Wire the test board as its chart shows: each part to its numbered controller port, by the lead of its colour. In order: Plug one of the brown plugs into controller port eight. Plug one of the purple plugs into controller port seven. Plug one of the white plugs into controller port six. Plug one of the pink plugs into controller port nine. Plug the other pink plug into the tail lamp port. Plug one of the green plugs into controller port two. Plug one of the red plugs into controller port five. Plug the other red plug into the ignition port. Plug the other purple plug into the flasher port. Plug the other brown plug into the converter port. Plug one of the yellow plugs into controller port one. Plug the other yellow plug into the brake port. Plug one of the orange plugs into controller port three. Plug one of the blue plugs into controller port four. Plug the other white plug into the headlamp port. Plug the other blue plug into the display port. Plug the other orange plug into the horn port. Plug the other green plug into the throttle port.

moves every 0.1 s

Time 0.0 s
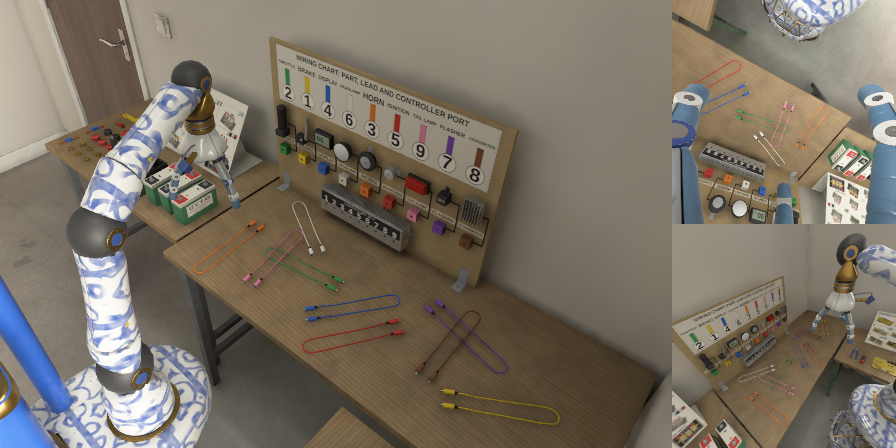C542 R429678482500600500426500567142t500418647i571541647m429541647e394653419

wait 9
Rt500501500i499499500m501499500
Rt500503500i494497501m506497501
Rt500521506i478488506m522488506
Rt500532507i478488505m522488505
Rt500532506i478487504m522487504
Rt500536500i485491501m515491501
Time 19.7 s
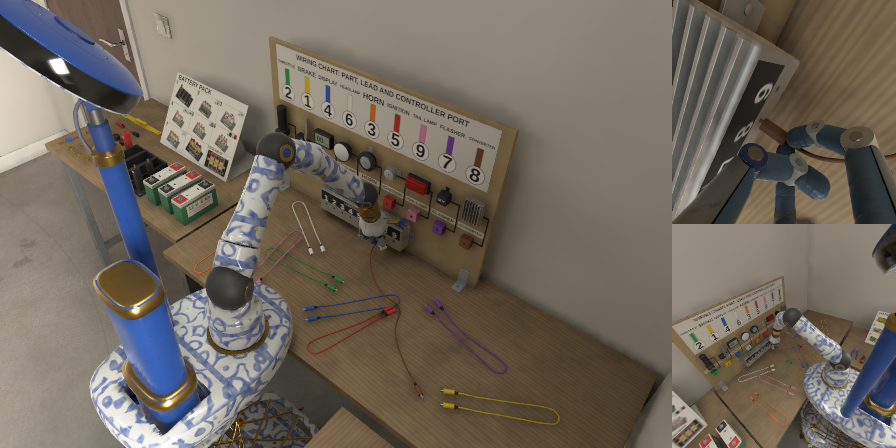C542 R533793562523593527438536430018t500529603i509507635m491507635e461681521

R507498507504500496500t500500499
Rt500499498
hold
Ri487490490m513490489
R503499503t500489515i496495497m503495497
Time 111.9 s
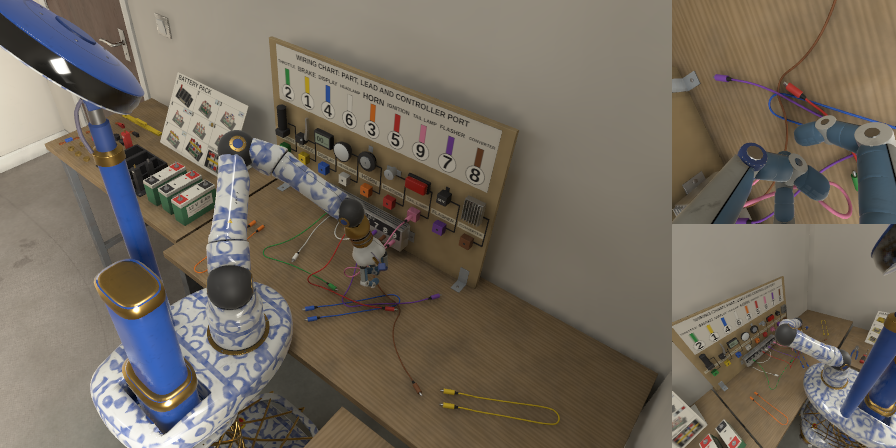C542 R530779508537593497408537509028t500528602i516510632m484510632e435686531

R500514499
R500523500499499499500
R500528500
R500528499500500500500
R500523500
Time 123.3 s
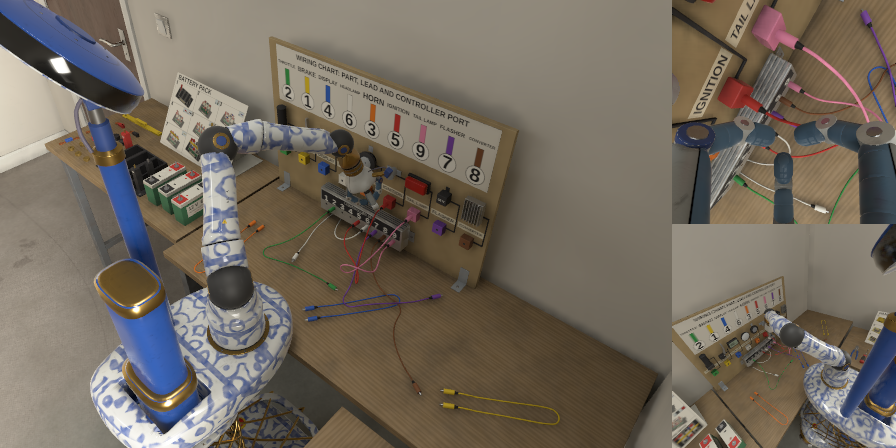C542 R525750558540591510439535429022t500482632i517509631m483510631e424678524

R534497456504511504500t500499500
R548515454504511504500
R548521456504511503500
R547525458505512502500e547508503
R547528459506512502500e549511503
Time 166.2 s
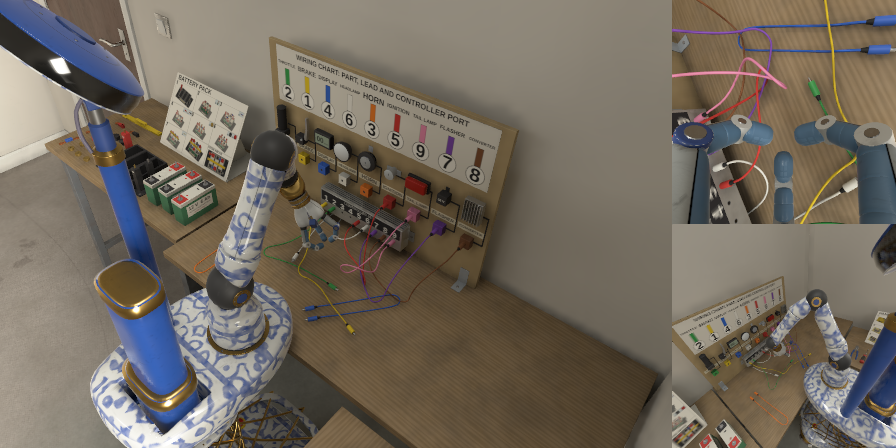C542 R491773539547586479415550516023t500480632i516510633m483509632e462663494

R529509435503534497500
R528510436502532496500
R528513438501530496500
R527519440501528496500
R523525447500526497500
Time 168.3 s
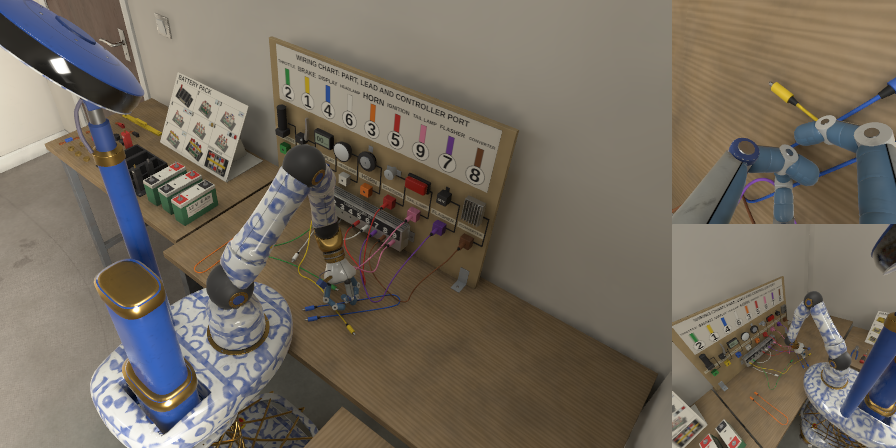C542 R508797496528584453457555572025t500524608i516510633m483509632e479671493

Rt500507491
hold
Rt500501499
hold
R500501498
R499505490
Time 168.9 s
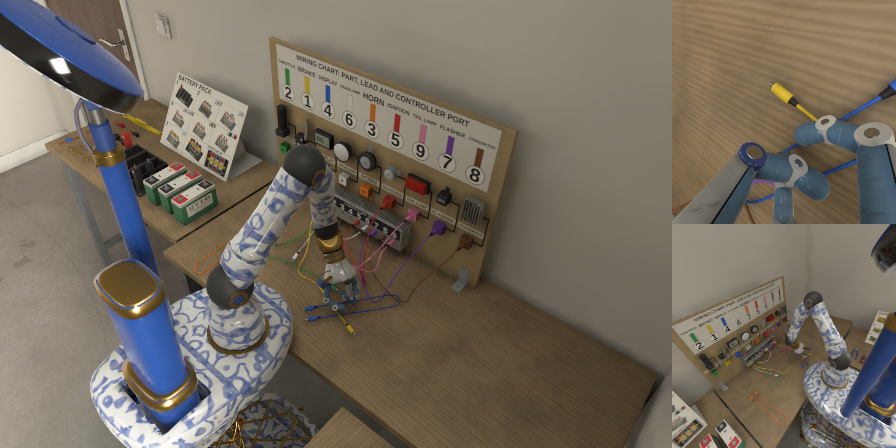C542 R508797496528584453457555572029t500528602i516510633m483509632e479671493

R499509481
R499511477t500500499
R499511477
R499512485
R499512494
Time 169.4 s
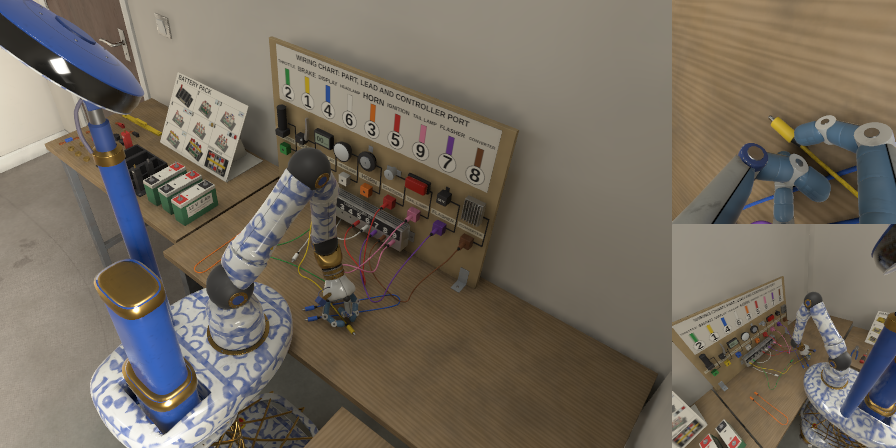C542 R507804486528584453457555572029t500528601i516510633m483509632e482673492

R500509500
R500505501t500500501
R500503500
hold
R500501500
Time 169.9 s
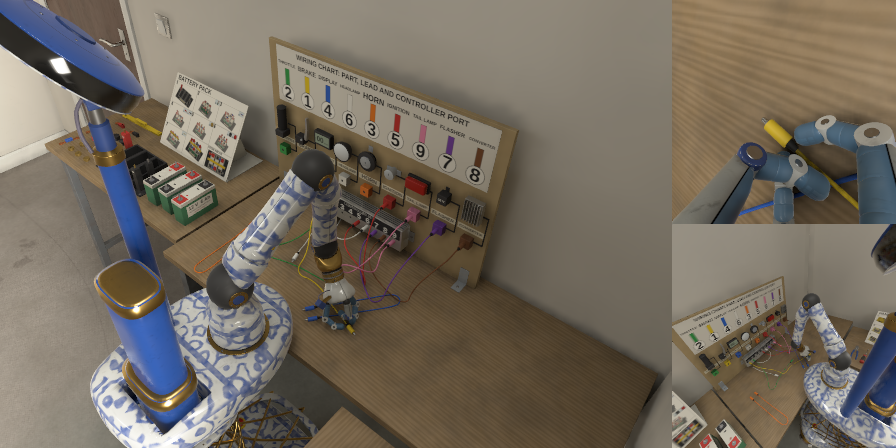C542 R507806486528584453458555572028t500528602i516510633m483509632e484675494

hold
Rt500500499
hold
Ri492495502m509495502
Ri490494500m509495501
Ri489494498m511494498
Rt500500501i488493494m512493494
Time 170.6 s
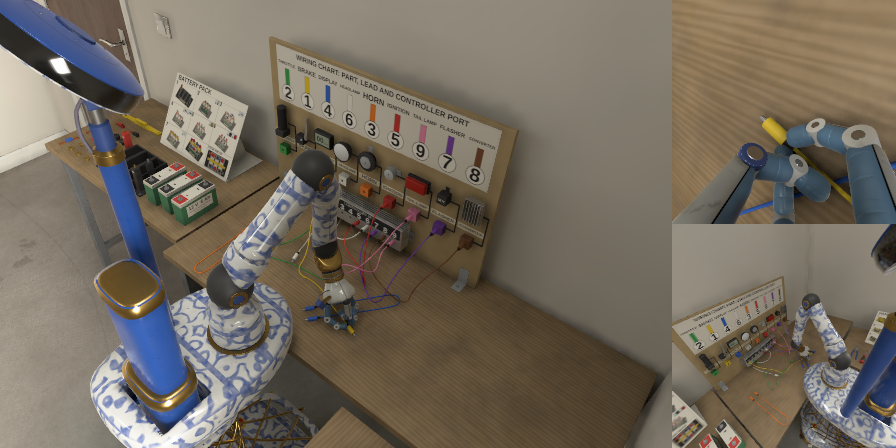C542 R507806486528584453457555572018t500528601i510505634m490505634e484676494

Ri487493491m514494491
Ri486494489m515495490
Ri485497488m515497489
Ri484498489
Rt500500499m515499490
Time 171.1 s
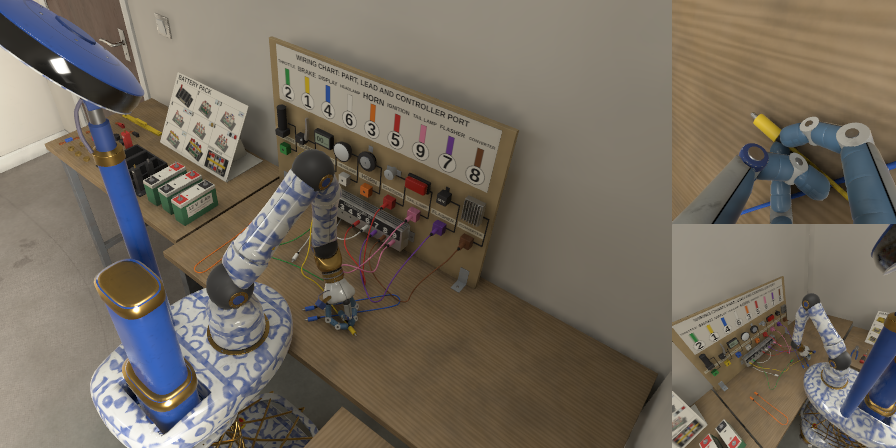C542 R507806486528584453457555572015t500528602i509500633m491501633e484676494

Rt500500498
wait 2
R500488501500499500500
R499474502501497500500
R495459505501495499500
R492449509501493498500
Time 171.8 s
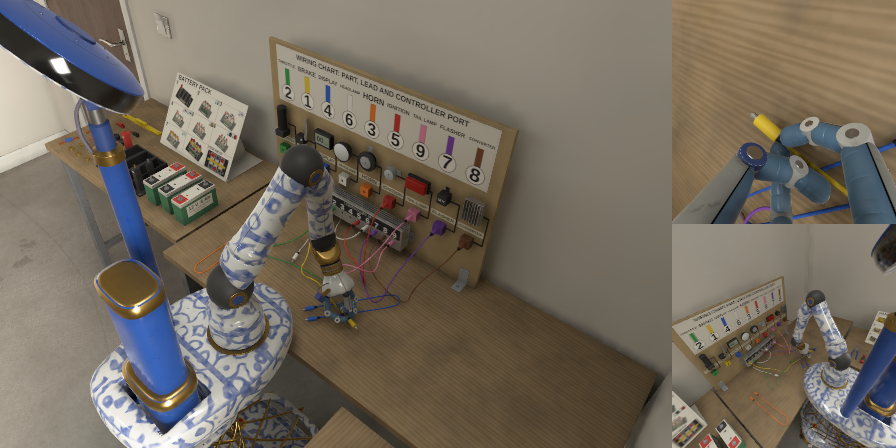C542 R506796487530584455455554571014t500528600i509500633m492501633e476668489

R488446514501492498500
R485447519502491498500
R482450524502490498500
R478453528502490498500
R475457531502490498500
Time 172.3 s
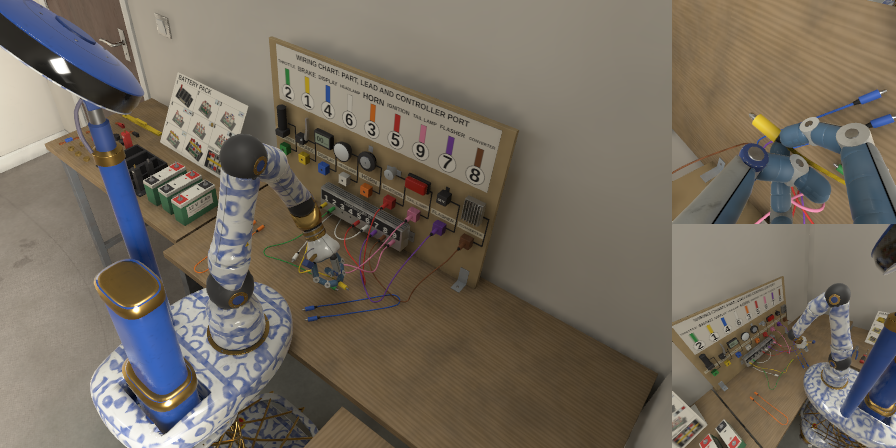C542 R498769498541584464446554564014t500528600i509500633m492501633e447654475

R474459533502489498500
R472462536502488499500
R470465537503488499500
R469469539503487498500
R468471541504485498500
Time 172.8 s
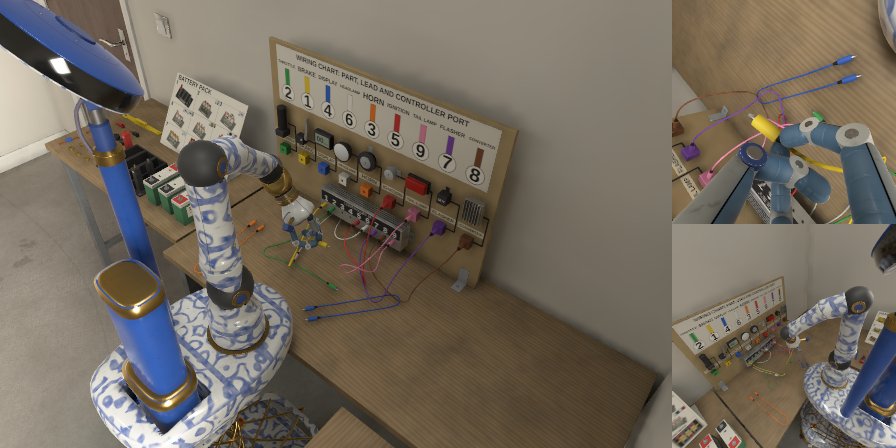C542 R484750518551583478435554554014t500528600i508500633m492501633e430653467

R467474542505483499500
R465478543505482499500
R464482544506480499500
R464486546506479499500
R463490546507478499500
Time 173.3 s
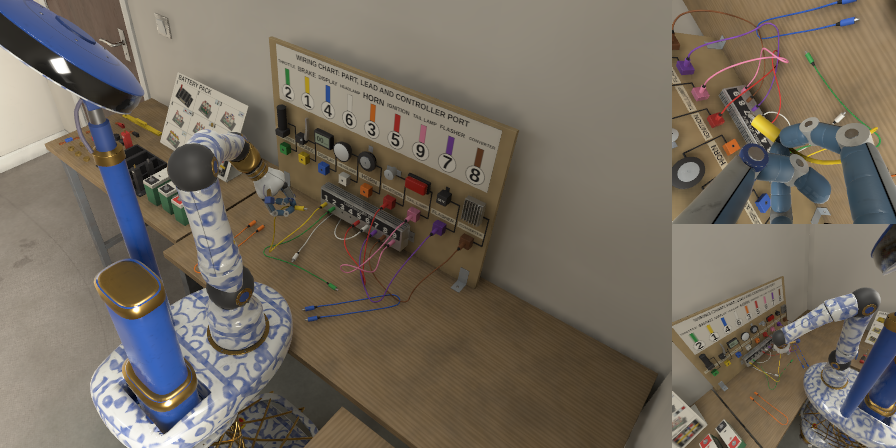C542 R466739541557582504422552534014t500528600i508500633m492501633e427653465

R462495546508476500500
R462499547508475501500
R462502548508474501500
R465506550509473502500
R469509551509472503500
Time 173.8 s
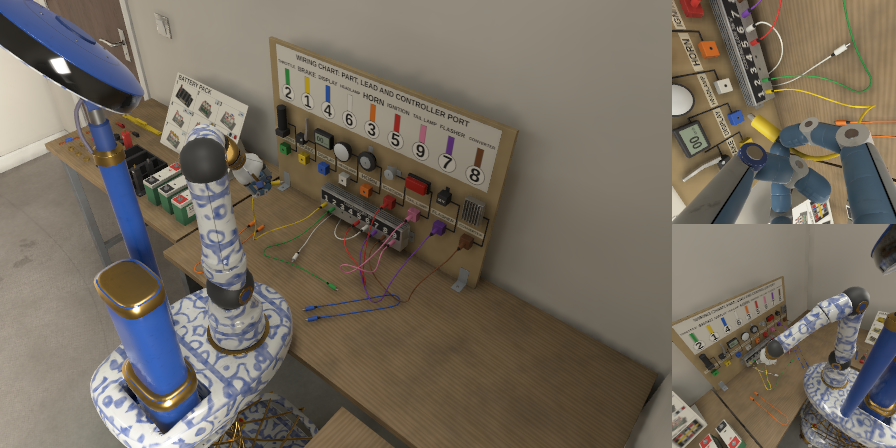C542 R449738564549580535414550507014t500528600i508500633m492501633e431653471

R477513553509472504500
R484519555508472505500e530507534
R496525553507474505500
R508528550506477505500
R518531547506481505500
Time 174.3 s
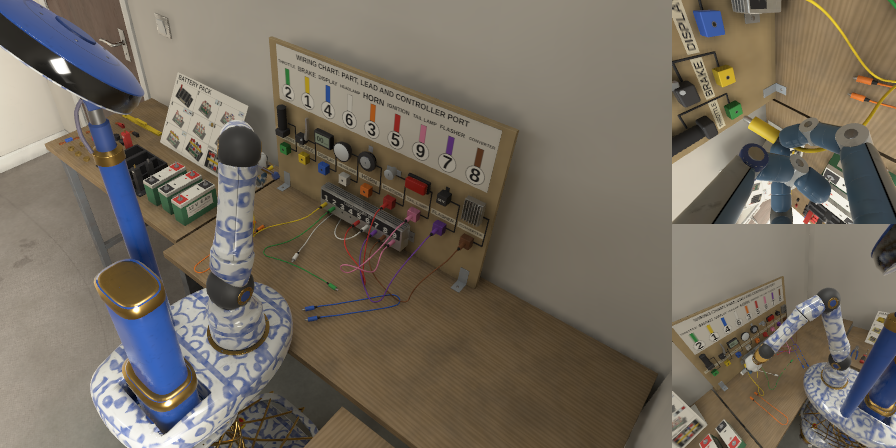C542 R441748593521576561415546473014t500528600i508500633m492501633e447658490

R524531545505484504500
R527529544504487503500
R528525544503490503500
R526519540502494502500
R523514535502496501500
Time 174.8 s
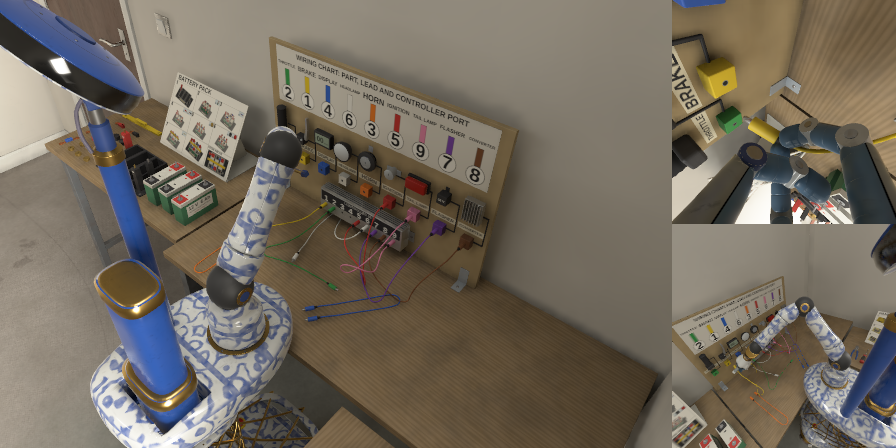C542 R455763618501573568422543455014t500528600i508500633m492501633e467673508

R516509526
R511505517
R505502508
hold
R501499501
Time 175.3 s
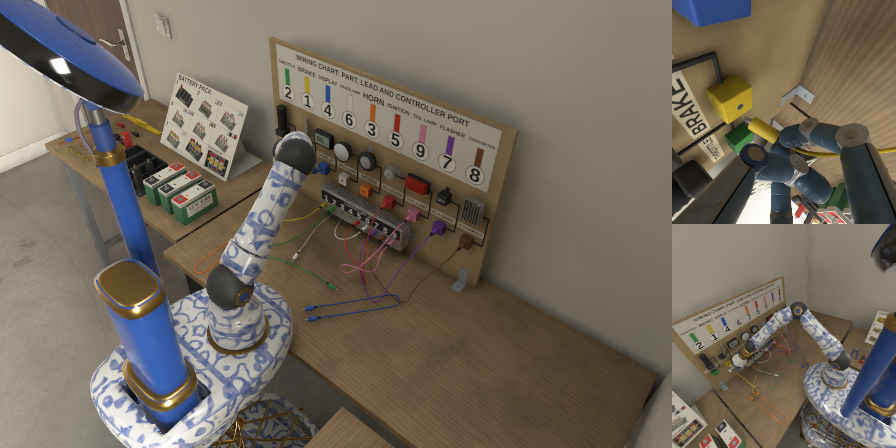C542 R460766625499572569422543454014t500528600i508500633m492501633e473680513

hold
hold
R500501502499501501500
R501502504497501503500
R501504506496502504500
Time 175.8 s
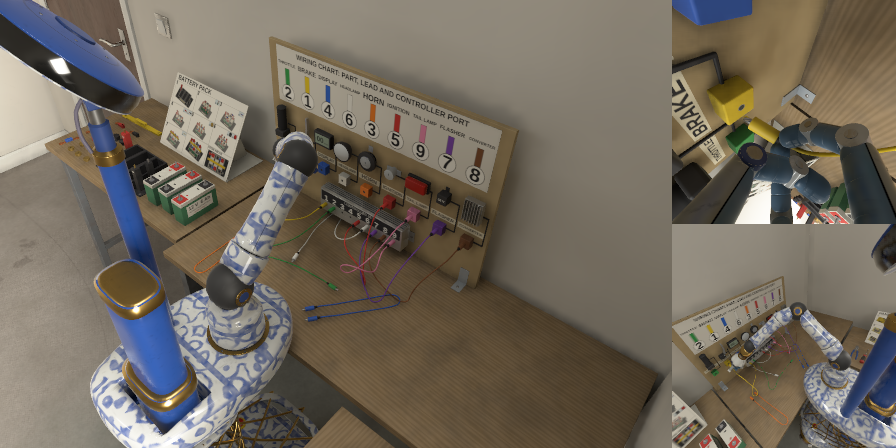C542 R460766626499573568421541454014t500528600i508500633m492501633e475682513

R502503506497502504500
R501501505
R503500504
R504500504
R503500504
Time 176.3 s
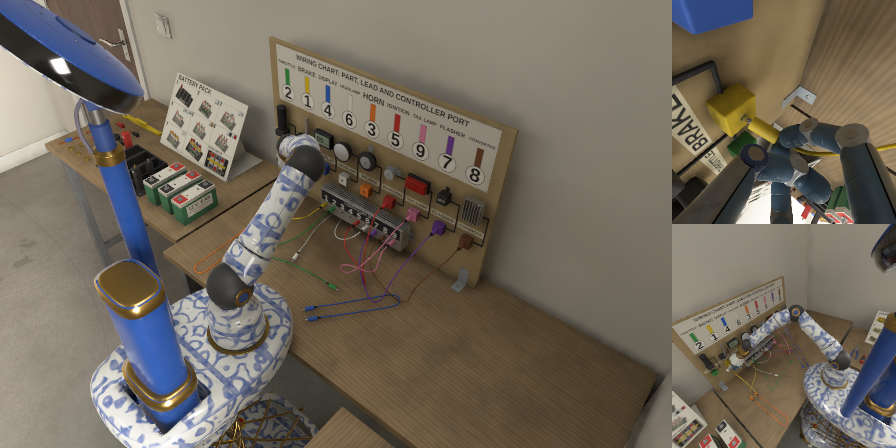C542 R461767629497575566419537454014t500528600i508500633m492501633e478687515

hold
hold
R502500501
hold
R503499500
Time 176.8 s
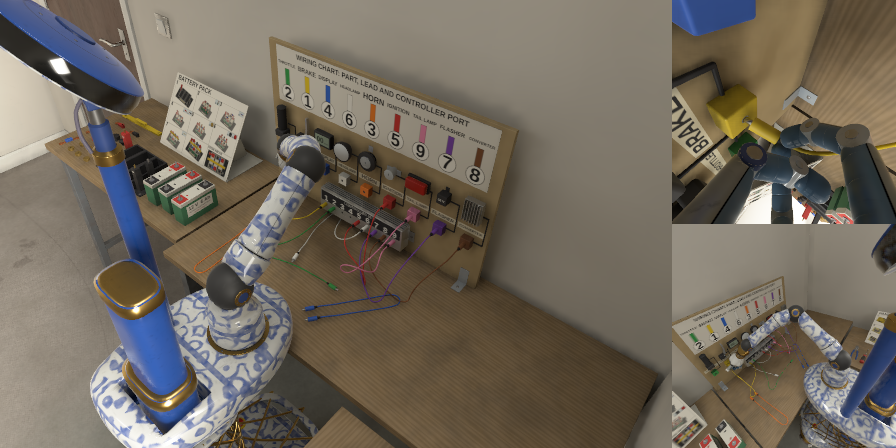C542 R461767629497575566419537455014t500528600i508501633m492502633e478687516

R506494498
R509490497
R508492498
hold
R504499502
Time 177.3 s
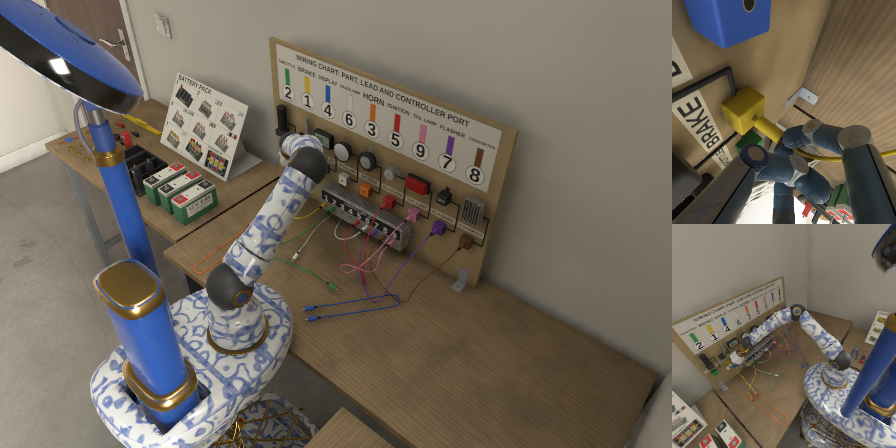C542 R463765628497575566419537454015t500528600i508503634m492504634e480686513

hold
R504499502t500500501
hold
Rt500500502
hold
hold
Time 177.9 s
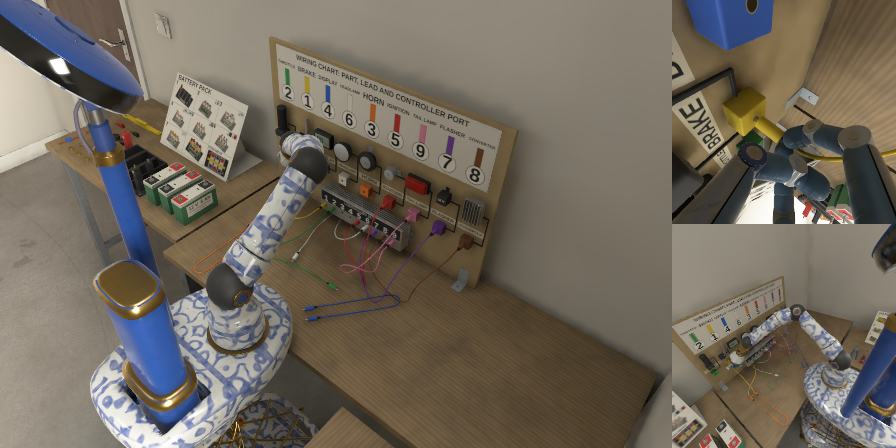C542 R463764628497575566419536454015t500528602i508504634m492505634e480687514

R505499501501501499500
R507498501501502498500
R508498503502502498500
R509498506503503497500
R510499507503503497500
